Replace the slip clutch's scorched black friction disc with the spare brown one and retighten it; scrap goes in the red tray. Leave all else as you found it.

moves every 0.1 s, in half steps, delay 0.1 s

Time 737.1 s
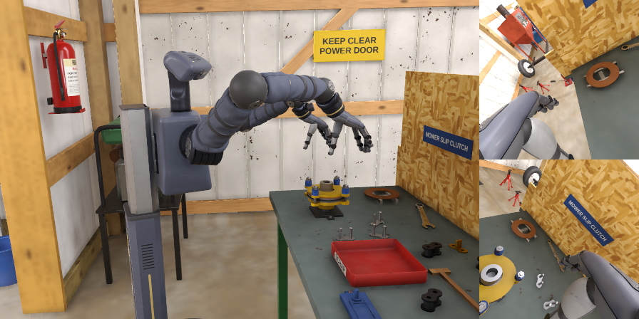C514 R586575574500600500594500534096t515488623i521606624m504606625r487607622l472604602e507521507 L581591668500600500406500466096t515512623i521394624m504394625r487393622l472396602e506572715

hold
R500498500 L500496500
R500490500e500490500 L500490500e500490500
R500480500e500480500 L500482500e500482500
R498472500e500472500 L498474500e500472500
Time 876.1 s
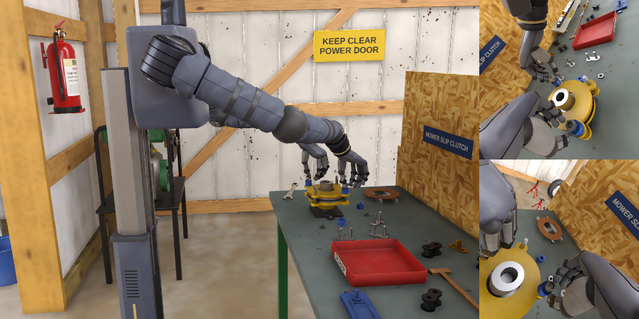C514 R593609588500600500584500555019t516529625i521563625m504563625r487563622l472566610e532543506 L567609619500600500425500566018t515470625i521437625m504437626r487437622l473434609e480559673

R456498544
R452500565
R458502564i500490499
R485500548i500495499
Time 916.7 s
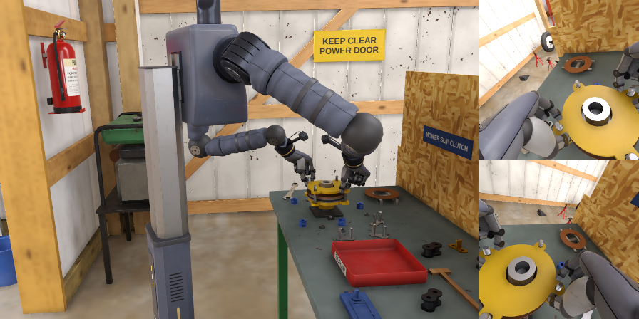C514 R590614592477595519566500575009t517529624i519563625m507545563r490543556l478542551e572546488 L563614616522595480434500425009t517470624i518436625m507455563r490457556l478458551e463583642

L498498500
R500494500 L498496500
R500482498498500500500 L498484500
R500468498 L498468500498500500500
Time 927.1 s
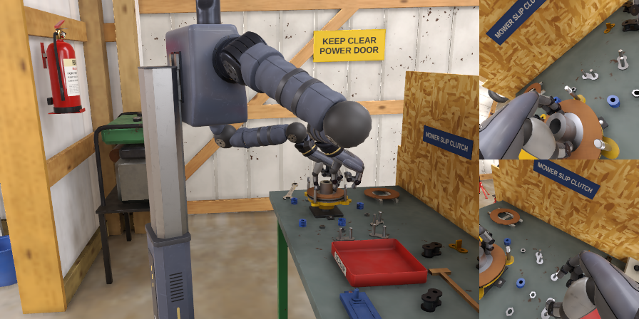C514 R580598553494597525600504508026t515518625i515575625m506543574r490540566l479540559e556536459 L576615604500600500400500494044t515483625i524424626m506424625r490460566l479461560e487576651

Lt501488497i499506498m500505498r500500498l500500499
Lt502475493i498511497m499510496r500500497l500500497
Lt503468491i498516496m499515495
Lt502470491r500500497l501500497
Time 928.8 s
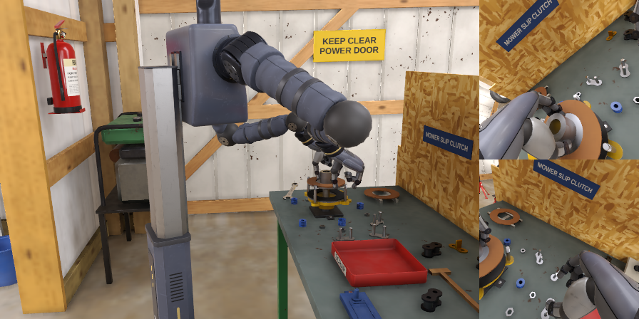C514 R580598553494597525600504508026t515518625i515575625m506543574r490540566l479540559e556536459 L576605604500600499400500494038t514480624i525428626m506427625r490458557l478458551e491574653

L500468500e511496502
Le504498501
hold
hold
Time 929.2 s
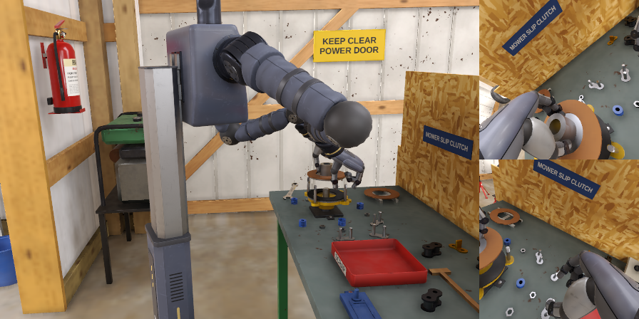C514 R580598553494597525600504508026t515518625i515575625m506543574r490540566l479540559e556536459 L576598604500600499400500494037t514480624i525428626m506426625r490457556l478458551e493574653

L504494522
L514494546
L521492569
L523494583502500500500
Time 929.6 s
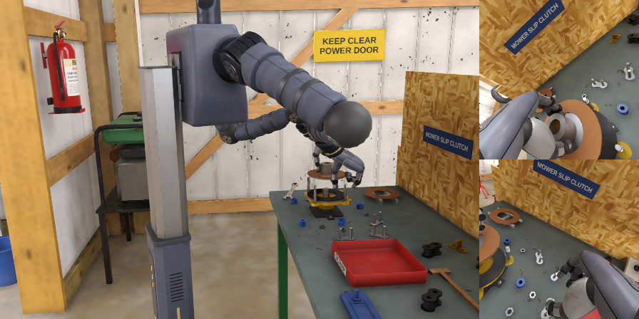C514 R580598553494597525600504508026t515518625i515575625m506543574r490540566l479540559e556536459 L578598609500600500400500494037t515480624i525428626m506427625r490457556l478458551e492573656

L527494590
L527494588e495474546
L526496586e494474542
L525506583502500500500e495478534
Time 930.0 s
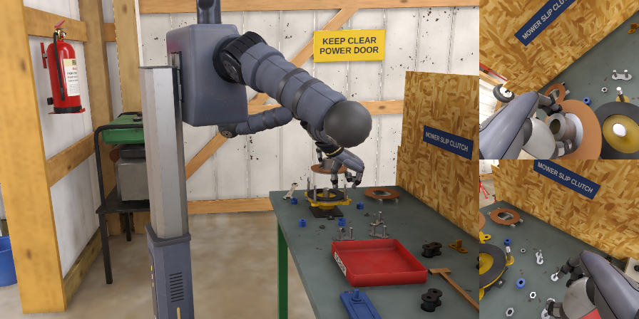C514 R580598553494597525600504508026t515518625i515575625m506543574r490540566l479540559e556536459 L583599625500600500400500494037t515480624i525428626m506427625r490457556l478458551e491568665

L519532563e492490518
L510560539e488504502
L503576514e487514488
L500580500502498498500e490518480
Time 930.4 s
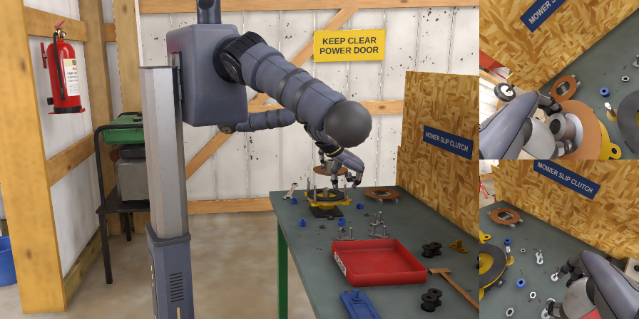C514 R580598553494597525600504507026t515518625i515575625m506543574r490540566l479540559e556536459 L588607642500600501400500494037t514480624i525428626m506427625r490457556l478458551e489566669

L497572495e492516479
L497562496
L500540498
L497526496t504469490i497517495
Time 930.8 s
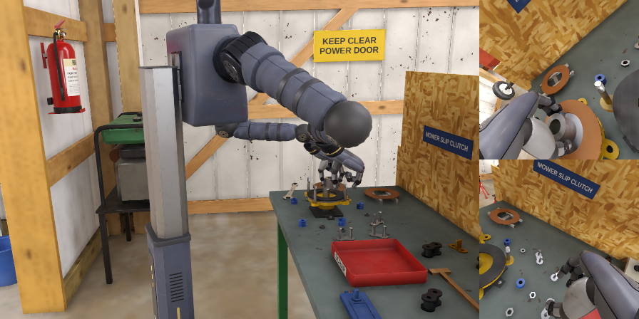C514 R580598553494597525600504507026t515518625i515575625m506543574r490540566l479540559e556536459 L589624642500600501400500494037t514480624i525428626m506427625r490457556l478458551e488569665

L498516498
L498514498
L498504498
hold
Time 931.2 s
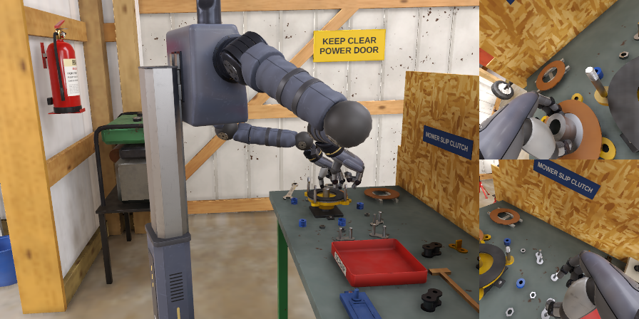C514 R580598553494597525600504507026t515518625i515575625m506543574r490540566l479540559e556536459 L589630642501600501400501494037t515480624i524428625m506427625r490457556l478458551e487570663

hold
L498502500t502476494i498513497m500512496
L500500500t501492499i499504499m500504499
Lt500501500i500499500m500499500
L498496498t500502500i500498500m500498500
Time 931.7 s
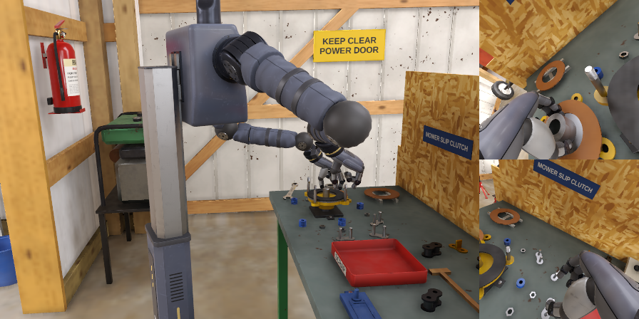C514 R580598553494597525600504508026t515518625i515575625m506543574r490540566l479540559e556536459 L589630642501600501400501494038t515480624i523428625m506427625r490457556l478458551e488570663

L498490498t500503500i500497500m500497500
L498482500t500503500i500496500m500496500
L498470500t500509500i500491500m500490500r500502504l500502504
L498454500t500507500m500493500r500501503l500501503
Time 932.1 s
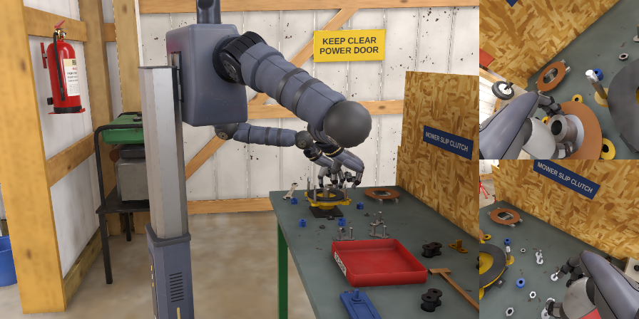C514 R580598553494597525600504508026t515518625i515575625m506543574r490540566l479540559e556536459 L588628642501600501400501494045t515484625i523424625m506423625r490457556l478458551e487570663

L500436502m501496500r500502507l501502506
L500422502t500501500r500501504l500501503
L500418500r500500504l500500503
L498422500r500500502l500500502
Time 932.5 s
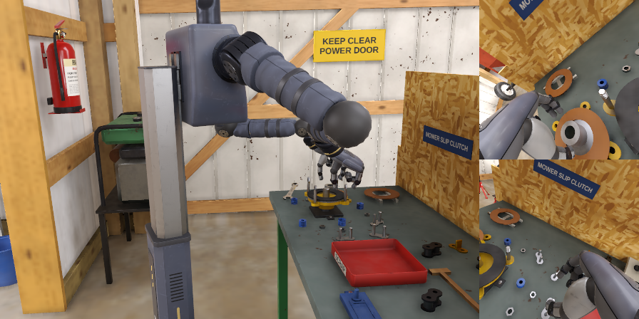C514 R580598553494597525600504508026t515518625i515575625m506543574r490540566l479540559e556536459 L588615642501600501400501494059t515490625i523417625m506416625r490459562l478460556e488568667

L498434502r500500502e513480522
L500452500r500500502
L500476500r500500502l501500501
Lr500501501
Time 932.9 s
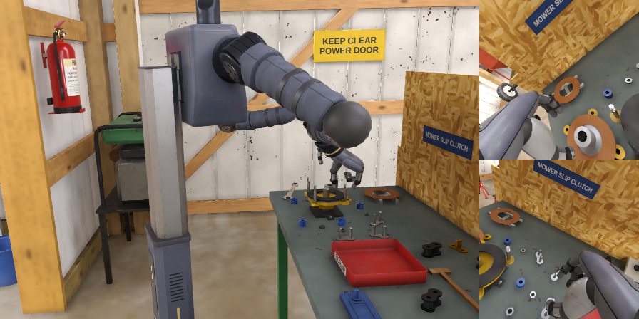C514 R580598553494597525600504508026t515518625i515575625m506543574r490540566l479540559e556536459 L588602642501600502400501494059t515490625i523417625m507416625r490459564l478460558e490564671

Lr500501501
Ll500501501
L500498500
Lt500502500i499497500m499505498
Lt500509501i497489501m498519489
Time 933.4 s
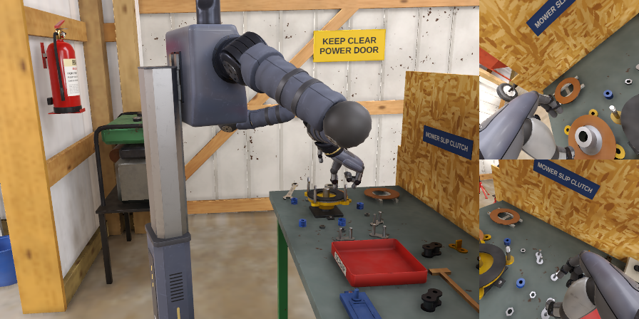C514 R580598553494597525600504508026t515518625i515575625m506543574r490540566l479540559e556536459 L588600642501600501400501494059t515490625i523417625m507416625r490460566l479461559e490564671

Lt500516500i494482500m499537468
Lt500519498i494483498m500533460
Li495490497m501519463
Lm501505479
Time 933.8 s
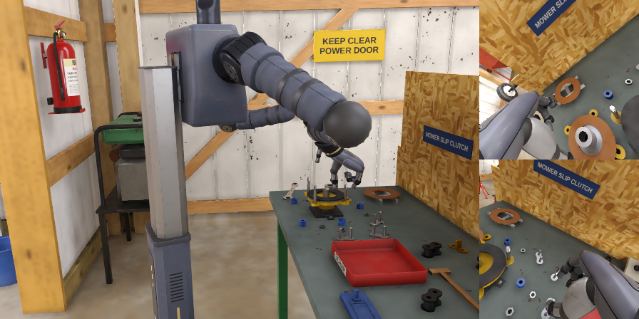C514 R580598553494597525600504507026t515518625i515575625m506543574r490540566l479540559e556536459 L588600642501600501400501494067t515508624i517398625m505455589r490460566l478461560e490564671

hold
Lm500500497
Lm500500499
L500500500
R499500506t500506500i500495500 L497500496498502500500t500490501i499505500
R497502523t500512500i500489500e515514521 L488502484492502502500t500483501i499511500
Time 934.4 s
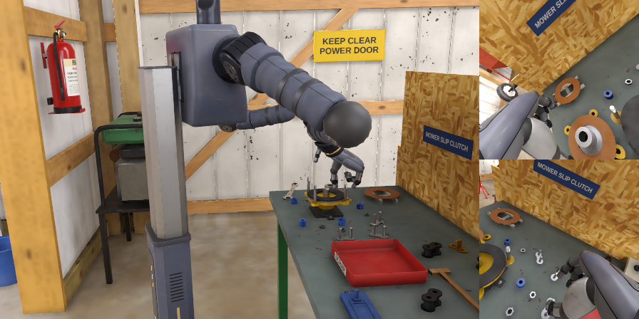C514 R580598553494597525600504508026t515518625i515575625m506543574r490540566l479540559e556536459 L588600642501600501400501494069t515512623i516399625m506457575r490460566l478461560e490564671

R497506544t500512500i500488500 L480504473486500501500
R495508566t500501500i500499500 L472504463482500502500t500487500
R494508581t500501500i500499500m500500499r500500499 L464508456478500503500t500486500i500507499
R494508587t500503500i500496500m500500501r500500501 L464512454478500501500t500486500i500511500
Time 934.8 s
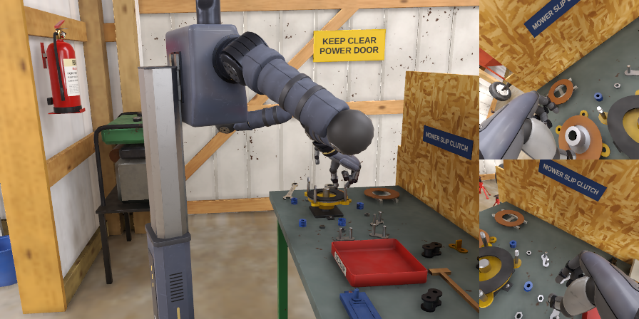C514 R579599562494597525600504508010t515529625i515565625m506543574r490540566l479540559e560543467 L584600636500600492400499494046t515495624i515410626m506457575r490460566l478461560e487566670

R495512585t500502500i500497500m500500499r500500499e520548586 L466518456478500501500t500488500i500512500
R494524571t500501499i500498499e514538575 L470524463482500502500t500490500i500512500
R495536552t500501500i500499500m500500501r499500500e503532554 L478530472486500503500t500492500i500512500
R497542527t500502500i500498500m500500501r499500500e494524528 L488534484t500492500i500512500
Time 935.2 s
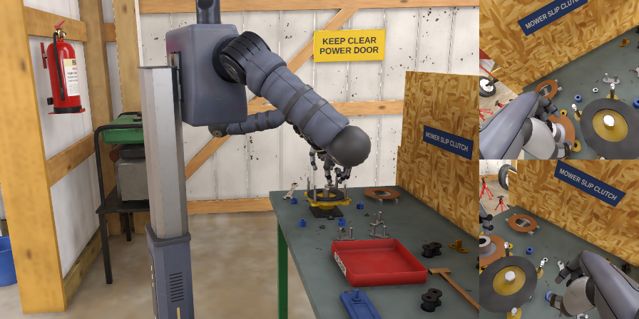C514 R578603580494597525600504508008t515530624i515563625m506544573r490540565l479540559e564554485 L577604627499597477400497494025t515479624i515423625m506457575r490460566l478461560e480569668

R499536506t500502500m500500499r500500499e491512508 L497532495t501491500i501512500
R500520498l500500499 L500518498t501500500i500502500m500500499r500500499
Rm500500501r500500501l500499501 Lt500501500i500502500m500499500r499500500
Rm500500501r500500501 L500500500t500501500i500502500r500500501
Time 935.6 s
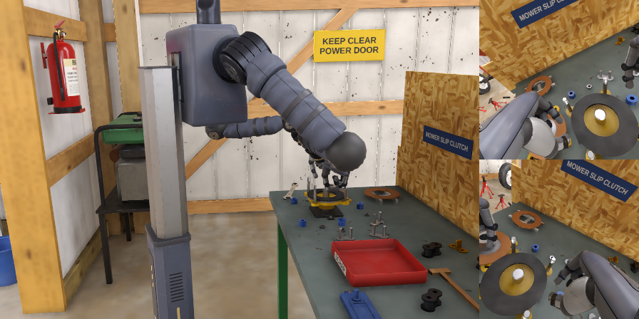C514 R578610583494597525600504508006t516532624i516561625m506544573r490540565l479540559e563557489 L575610624498597474400496495009t515471624i515436626m506457574r490460566l478461560e478571667

Lt500498500m500500499r500500499l501499499
Lt500495500i500503500m500501500r501500500l501500500
R500508500 L500508500t500498499i500503499m500500499r500500499
R500526500 L500526498t500499500i500501500m500500501r500500501
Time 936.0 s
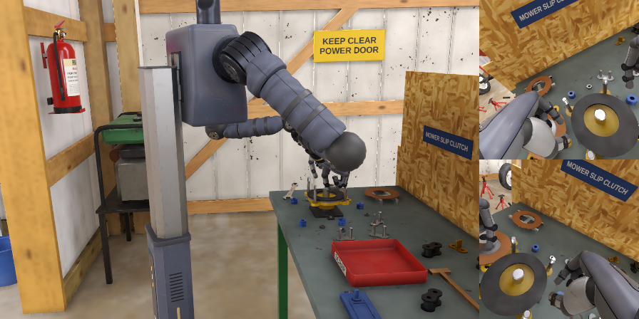C514 R578610583494597525600504508005t516532624i516561625m506544574r490540566l478539560e563557488 L575610624498597474400496495009t515471624i516438626m506456574r490460566l479461559e478571667

R498542500 L500542498t500498500
R498544502 L500544498
R499538504 L499538496500500498500
R500524508 L500524492
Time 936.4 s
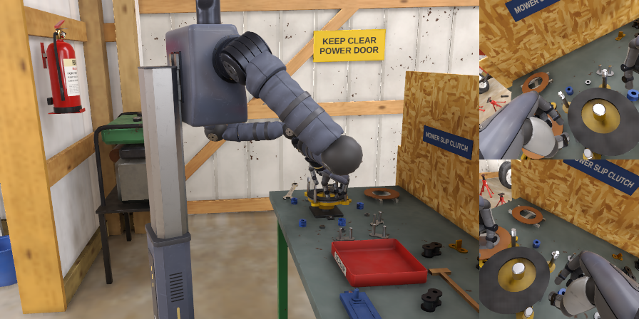C514 R578617583494597525600504508005t516532624i516561625m506544574r490540566l478539560e560560489 L575618624498596474400496495006t515468624i516439626m506457575r490460566l479461560e477572665

R500514510 L501512487
R499506513 L501506485
R499500513 L500502488
hold
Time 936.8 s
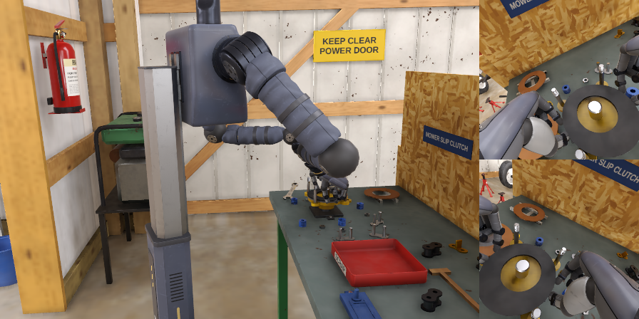C514 R578621586494597525600504507005t515532624i516561625m506544574r490540566l478539560e560561491 L576621622499596474400497495005t515467624i516439626m506456575r490460566l479461560e477573662

R499498506 L499500494t501501500
hold
Li500500499
R499496504 L501496494
R499486504 L501488494t502500501
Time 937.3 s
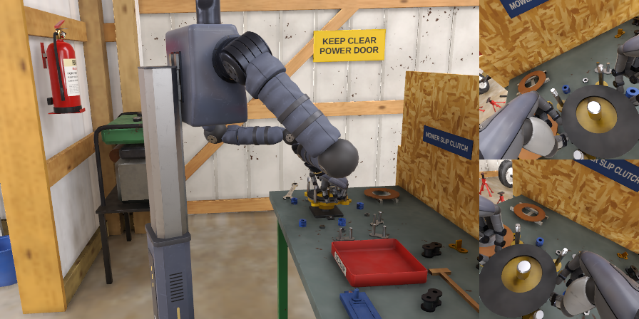C514 R578621586494597525600504507006t514532624i515562625m506544574r490540566l478539560e560562492 L576621622499597474400497494006t514468624i515439625m506456575r490460566l479461560e477574662

R499474504e511490502 L499474494t502501501i500499500
R499460504e515486501 L499460494t502499500i500501500m500500499r500500499
R499450504t502500501e515486501 L499450494m500500498l500499499
R499444504e515486501 L499446494r500500498
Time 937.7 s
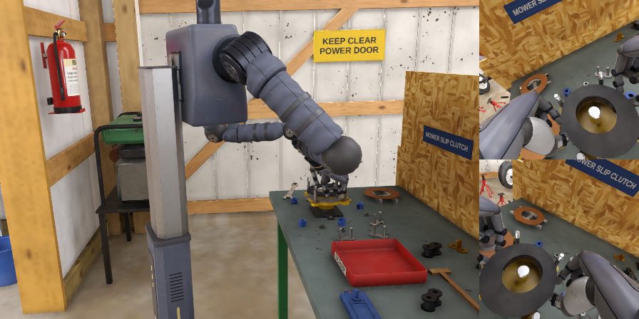C514 R578617586494597525600504507006t514532624i515562625m506544574r490540566l478539560e561560492 L576617622499597474400497494006t514468625i515438625m506456575r490460566l479461560e477573663

R504446499502502500500 L506448491498502500500t501499500
R518458486502506500500t503501500 L523458475498506500500
R532472467500508500500 L544472456498512500500
R547484449500512502500 L565484439500516500500
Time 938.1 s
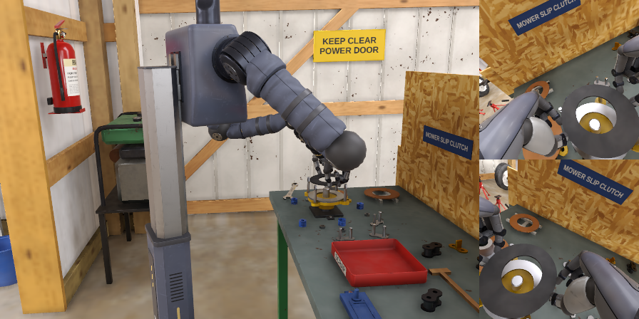C514 R580606583495597525600504504006t514532625i515562625m506544574r490540566l478539560e564557490 L579606619498596474400497497005t514467624i515439625m506456573r490460565l479460559e481571664

R556492437502516500500e502466451 L577492427500516500500
R558496435502516500500t503501500i500499501 L580494422498518500500
R558494437500516500500t504501500 L578494424498518500500
R557494439500516500500i500498500 L576492425500518498500
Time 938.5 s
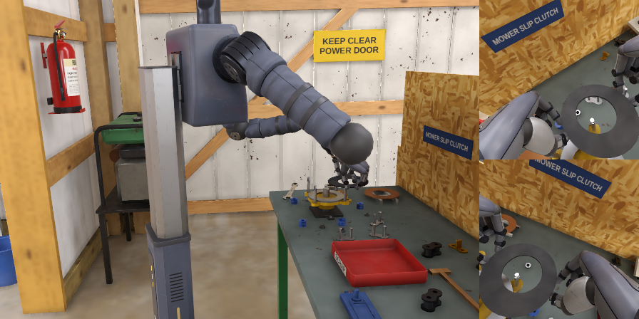C514 R592605569498597526600504493006t514532625i515562626m506544574r490540566l478539560e564550480 L595605605494596474400496509005t514467624i515439625m506456573r490460565l479460559e499570655

R552494444502516500500t504501499i500499500 L569494430500516498500
R542496457502512500500i500501500 L556494443498514498500
R529496472502508500500i500501500 L538496457500510498500
R514496489 L517496476
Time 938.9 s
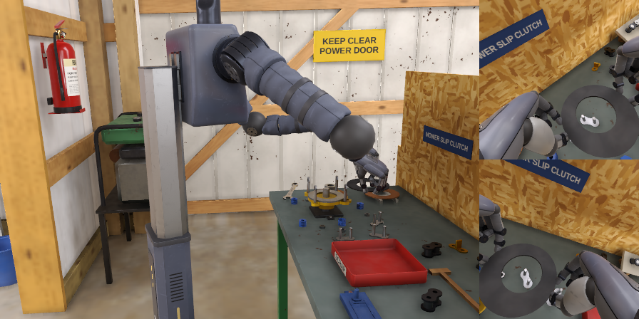C514 R602604558500597526598505482006t515532624i515562626m506544574r490540566l478539560e562545472 L609604593492596475402497520005t514467624i515438625m506456573r490460565l479460559e515564644

hold
Ri500499499
hold
Rt504501500 B500500498
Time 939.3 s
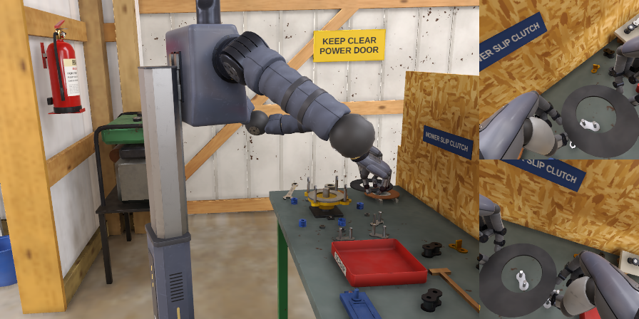C514 R603604557501597526598504481006t515532624i515562626m506544574r490540566l478539560e561544470 L610604592492597476402497520005t514467624i515438625m506456573r490460565l479460559e518563642

B499500489
B498500475
R498496502 L498498490498502500500 B498500460
R498496500 B497500448
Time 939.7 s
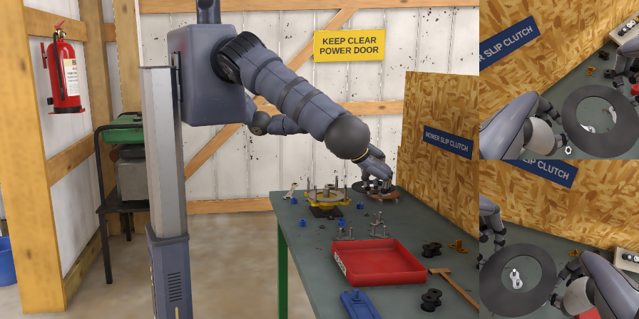C514 R602604550502597525597504476006t515532624i515561625m506544574r490540566l479539560e558544467 L611604585491597476403497525005t514467624i515438625m506456573r490460565l479460559e520563640

L498496488 B496500438
Rt504501501 B495500432
R498496502 L496496491 B495500429
B495500428
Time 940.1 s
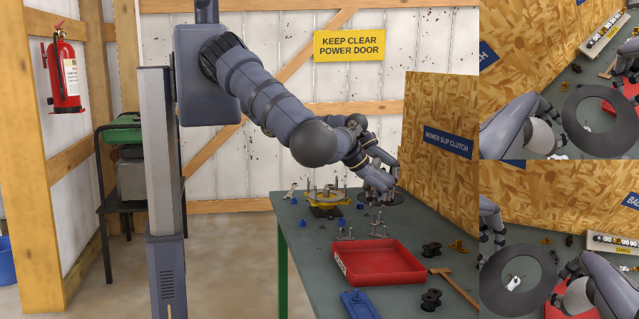C514 R596604524507597525591504458006t515532625i515561625m506544574r490540566l479539560e538544452 L611604556486596478410497544005t514467624i515438625m506456573r490460565l479460559e532563629

R501496506500502498500t504502500 B496500430
B496500436
Rt504502499 B496500445
R504496507502498500500 B497500456
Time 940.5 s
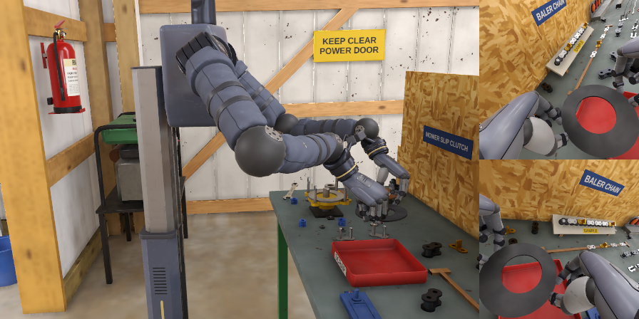C514 R583604498512597522580504440006t515532625i515561625m506544574r490540566l478539560e511544440 L604604526482597481421497561005t514467624i515438625m506456573r490460565l479460559e542562614

L496498499 B498500469
Ri500499500 B499500484
R506496511 L498498500
hold
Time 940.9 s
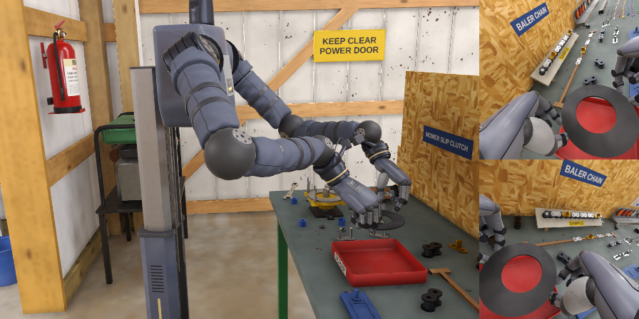C514 R577604489514597522575504434005t515532624i515562625m506544574r490540566l479539560e497544436 L600604515480597483426497567005t514467624i515438625m506456573r490460565l479460559e546562606

hold
hold
hold
hold
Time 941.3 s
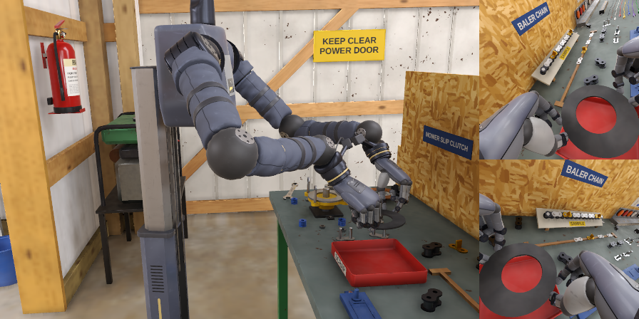C514 R577604490513597522575504434005t515532624i515561626m506544574r490540566l478539560e498544436 L601604516480597483426497567005t514467624i515438625m506456573r490460565l479460559e546562606

R505520503 L497522495
R507546503 L499548494
R507564503 L498568492
R506574501 L498576492
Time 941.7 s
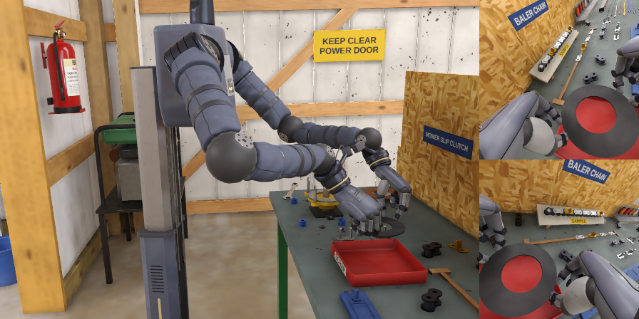C514 R578611489513597522575504434005t515532624i515561626m506544574r490540566l479539560e498546437 L601611516480596483426497567005t514467624i515438625m506456573r490460565l479460559e545563605

R504578501 L496580493e490504480
R503576504 L494576493e501496484
R503560505 L495560495e508490488
R504544507 L495544497e508490488
